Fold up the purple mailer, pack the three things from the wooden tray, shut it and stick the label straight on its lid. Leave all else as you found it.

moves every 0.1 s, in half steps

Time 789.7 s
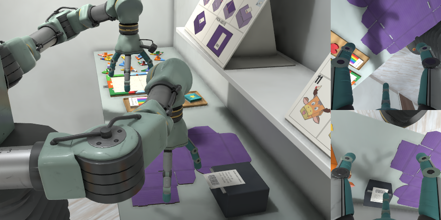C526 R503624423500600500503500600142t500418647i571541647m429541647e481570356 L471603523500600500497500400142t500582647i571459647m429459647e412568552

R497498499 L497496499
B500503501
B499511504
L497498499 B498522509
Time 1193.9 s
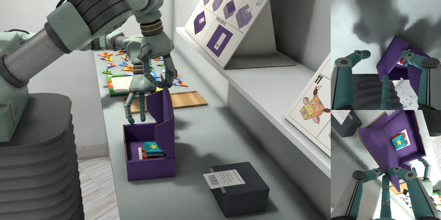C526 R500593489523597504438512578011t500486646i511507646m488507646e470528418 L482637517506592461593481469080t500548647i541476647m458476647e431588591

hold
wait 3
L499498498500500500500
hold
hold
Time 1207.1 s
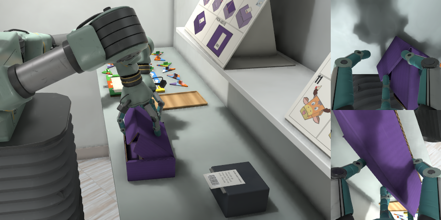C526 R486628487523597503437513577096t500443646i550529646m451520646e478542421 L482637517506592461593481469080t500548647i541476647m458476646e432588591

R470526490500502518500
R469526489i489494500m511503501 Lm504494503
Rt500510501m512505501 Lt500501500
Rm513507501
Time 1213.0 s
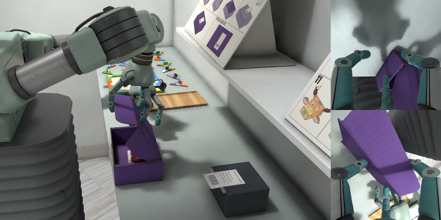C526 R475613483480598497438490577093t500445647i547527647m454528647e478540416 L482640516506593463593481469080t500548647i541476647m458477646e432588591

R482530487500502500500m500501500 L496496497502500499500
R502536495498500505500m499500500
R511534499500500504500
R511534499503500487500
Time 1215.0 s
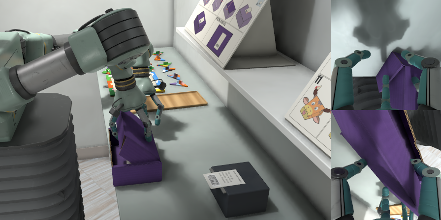C526 R479631483518598501437510577095t500444647i548526646m451526646e478542419 L482640517507593464593481469080t500548647i541476647m458476647e432588591

R470512490i499499500
hold
Rt500505501i498499501m503502501
Ri497500501m504503501
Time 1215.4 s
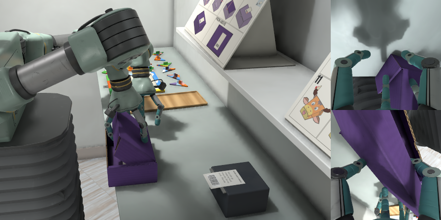C526 R476631482517598501437510577097t500443646i550527647m450526646e478542419 L482640516507593464593481468080t500548647i541476647m458476647e432588591

R494508496t500506501
Rm505504500
Rt500507501i495498500
L496492497
Rm506505500 L489480497
Ri495498500 L478468493
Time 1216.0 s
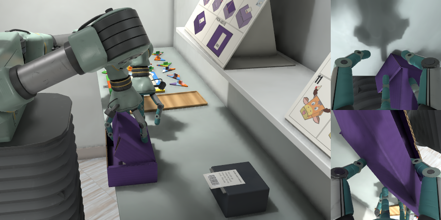C526 R477631482518598501437510577097t500444647i549528647m450526647e478542419 L481639516507593464593481469080t500548647i541476647m458476647e432588591

Rt500508500i494498500m507505500 L465462489500498500500
L452466482
Rm507504500 L443476477
L442488474
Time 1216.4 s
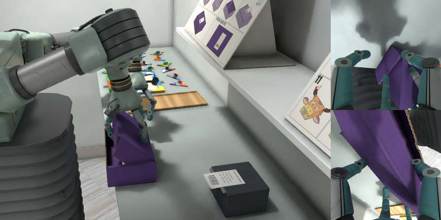C526 R476631482517598502437510577095t500445647i548528647m451528647e478542419 L475634514507593464593481469080t500548647i541476647m458476647e430586592

Ri495498500 L445496472500498500500
Rt500507500m507503500 L457504473
L472512476
Rm508502500 L486518480
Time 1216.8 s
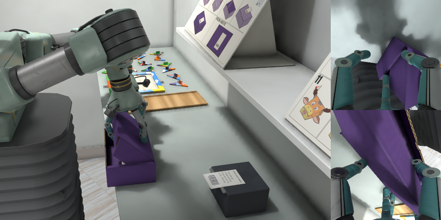C526 R476631482517599502438509578095t500445647i547528646m451529646e478542419 L468635510508593464594481470080t500548647i541476647m458476647e430587592

L494520488
L499518494
Rt500506500 L499518498
Ri496497500 L499520498m501500500
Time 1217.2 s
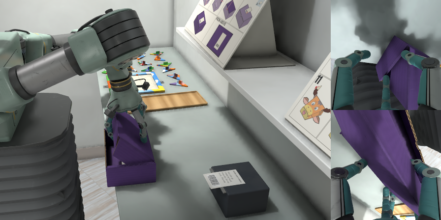C526 R476631482517599502438509578095t500445647i547528646m451528646e478542419 L468637509507593463594481470081t500548647i541476647m457477646e430588592

L497522499
Rm509501500
Lm503499501
Ri496498500 L499520498m504498502
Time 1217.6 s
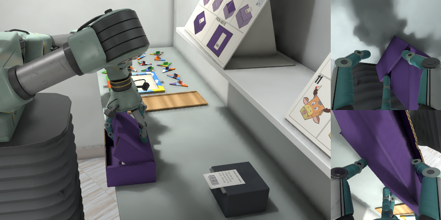C526 R476631482517599502438509578094t500445647i547527646m452528646e478542419 L468637510508592462593480470082t500549646i541476647m456477645e429589593

hold
Lt500499500m505497502
Lm506497503
Rm510500500
R497508499 L501518497
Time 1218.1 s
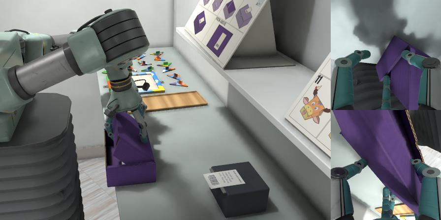C526 R476631482517599502438509578094t500445647i547527646m452528646e478542419 L468637510507592461593480470081t500548646i541476647m456477646e429589593

R502508499 L506520499m507497503
R509508500t500506500 L513520498
R518508500 L521520501m508497502
R526508502i497499501 L528520502t500500501m510498502
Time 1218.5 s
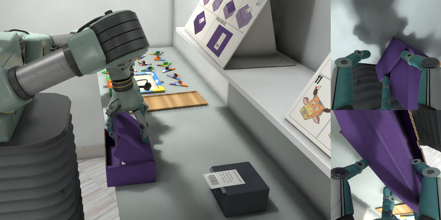C526 R478631482516599502437508578090t500448647i547527646m454529646e479543418 L470637510506592461594481470083t500546646i541476647m454473647e430589592

R533508503t500503500m508499501 L535520502
R539506505 L539520505t500503501m513502501
R546506506t500498500m504499501 L541520506t500505501m515505500
R544508507t500496500m503499500 L542520508t500501500i496502500m503501500
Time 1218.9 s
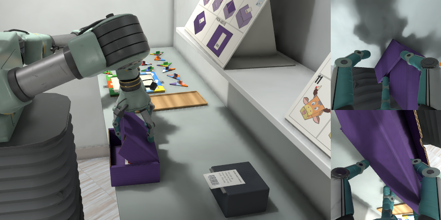C526 R483631483515599503437507578089t500449647i548527647m456527647e479544418 L475637511506592461594481470084t500547647i541476647m452472647e431589591

R541508506t500495500m503500500 L541520506t500495500i492505499m505503500
R539506505i496499500m502501500 L537520506t500492499i489506498m508505500
R537506506m502501500e503508510 L531518504t500494499i493504498m509505500
R532504506m501501500e501504511 L528518506t500499500i499501500m509504500
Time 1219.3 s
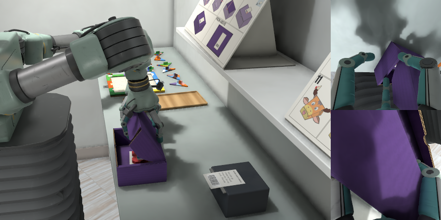C526 R488632484515599502437507578091t500445647i546527647m456527647e480546418 L480638512507592461593480470074t500538645i532482645m448471646e433589590

R524502503m500501500e500502509 L523518506t500504501i504498501m509504500
R517500503m497500500 L515516503i505497501m508503500
Ri499500500m496500500 Lt500505502i505497501m507501501
R502500499 Lt500506502m506500501
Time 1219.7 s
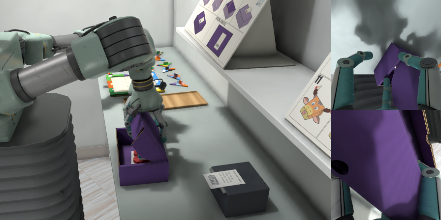C526 R490632485515599502437507577092t500445647i546527647m454527647e480545419 L483638512508592462593480470079t500540645i537479646m448473646e434589589

R502502499i500500501 Lt500506501i503498500m505500501
hold
Li502499500
Ri500499500 Lt500505501
Li501499500m505500501
hold
L499508498m505499501
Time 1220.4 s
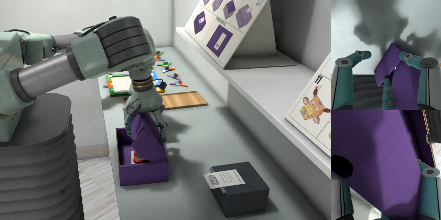C526 R490632485515599502437507577094t500445647i548527647m453527647e480545419 L483638513508592462593480470083t500542646i540477646m447473646e434589589

L499498498
L496488497i501500500
L492480497t500498500i496502500m510502501
Ri499499500 L482478496t500495499i493504499m512505500
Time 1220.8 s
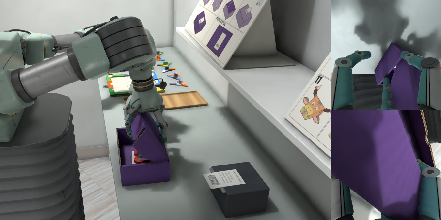C526 R491632485514599502437507577094t500445647i548528647m453527647e480545419 L483637512507593463594481470083t500546647i540477646m451472647e435588589

L474482493t500494499i492504499m510505500
Ri499499499 L469488489t500504500i504498500m504502500
L471494488500502500500i507496501
Rt500501500 L477496489m499499500
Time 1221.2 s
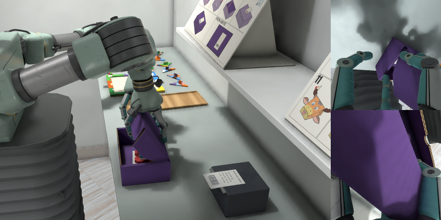C526 R491632485515599502437508577094t500445647i548527646m453527647e480545419 L479635511507593464593481470076t500546646i538478646m459477646e434587589

Ri499500500
hold
Ri499500501
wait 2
L501502497
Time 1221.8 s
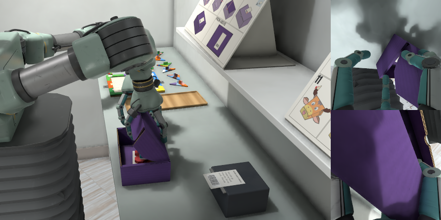C526 R491632485515599502437508577094t500445647i548528646m453527647e480545419 L477635511507593463593481469080t500548646i541476647m459476646e433587590

L501504497
Ri498499501 L503510496502498499500
L503512496
L503514496t500500501
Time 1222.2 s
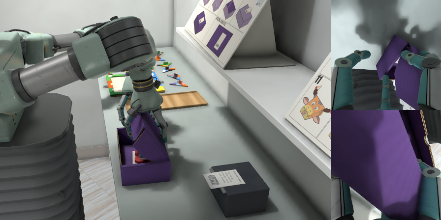C526 R491632485515599502437508577094t500445647i548528647m453527647e480545419 L478636511508593464593481470080t500548646i541476647m459476646e434587590

Rt500501500 L501514497
Ri498499500 L500516500500500500500
L498520501t500501500
Ri498499500 L498520501m502500501
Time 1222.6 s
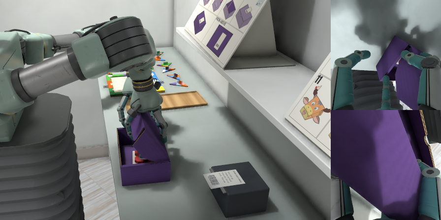C526 R490632485515599502437508577094t500445647i547527647m453527647e480545419 L478637511507593463593480470081t500548647i541476647m456476645e433588590

L498522501
Lm504499502
hold
Lm505498502
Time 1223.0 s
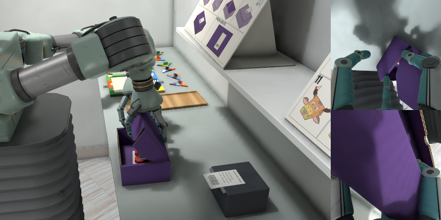C526 R490632485515599502437508577093t500445647i547527647m453527647e480546419 L478637511507592462593480470082t500548647i541476647m455477645e432589590

Rt500502500 Lm506498503
L498520496m507498503
Lm508498503
R501498497
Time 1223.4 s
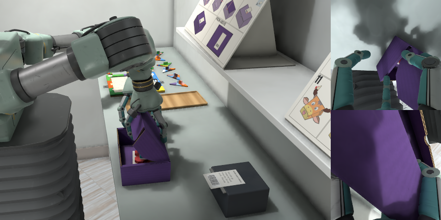C526 R490632485515599502437508577093t500445647i547527647m453527647e480546419 L478637511507592461593481470082t500548647i541476647m455477646e432589590

R499492489500498500500 Lm509498502
R495484482501494502500i499500500 Lm510498502
R489474479500494504500t500501500 Lt500499500m510497502
R482466482499496507500 Lm511497502
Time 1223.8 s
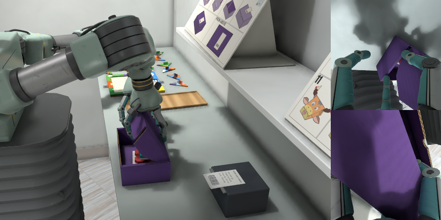C526 R490630483514599503435507576093t500446647i547528647m452527647e480544417 L478637511506592461594481470082t500548647i541476647m455477647e433589590

R476460488498498510500
R470460490498500514500 Lm512497501
R469464491497500517500t500501500i500499500m501501500
R470472493497500520500t500501500m502502500 Lm513497501
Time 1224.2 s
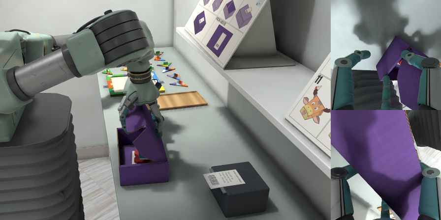C526 R486625482508600502435504576095t500445647i547528647m449525647e478541415 L478637511506592461594481470081t500548647i541476647m456476647e433589590

R475490495496500522500m504503500
R480506497497500520500t500502500m505503500 Lm513497501
R485516497497498513500i499498500m507503500 Lm514497501
R487522497499498503500t500504500i498497500m508505500
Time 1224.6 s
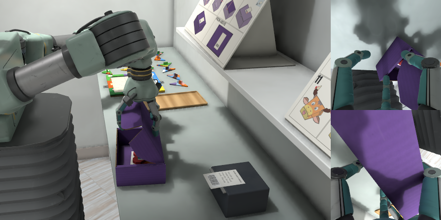C526 R484623481500600500435500576101t500442646i550529646m445521646e479542414 L478637511506592461594482470081t500548647i541476647m456476646e433589590

R489528497499498494500t500506500m510506500 Lm515497501
R491532496502500490500i495496501m512507501
R490534494503500487500t500507501m513508501 Lm515497501
R488534495503500487500t500508501i494496501m514509501
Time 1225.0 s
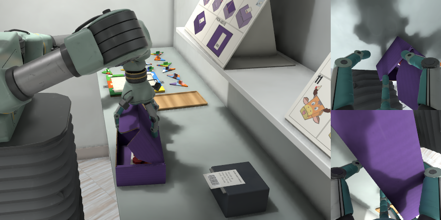C526 R483625481509600502435504576101t500442646i551529646m445522645e478541415 L478637511506592461594482470079t500548647i541476647m459475646e433589590

R484532495503498483500i493496501m515509501 Lm512498501
R481532494503498483500t500509501m515509501
R481532494501498488500i493495501m516509501
R484532495500498500500t500509501m517510501 Lm511499501
